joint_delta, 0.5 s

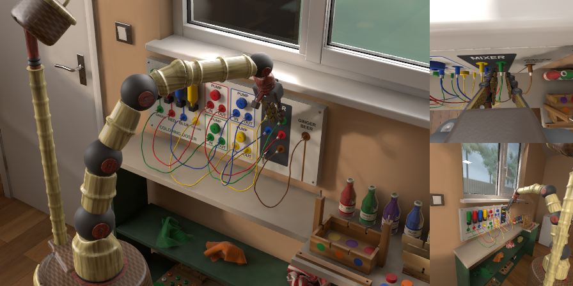R joints 5 12 11 71 15 60 -32, 744 -1 319, 44 18 -88, 39 -92 0, 20. Torso joints 21. Base. Camera -512 -1530 1346, 47 73 -50, 84 -54 0

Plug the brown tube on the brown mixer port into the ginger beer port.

R494508510505498475505500 B500500500
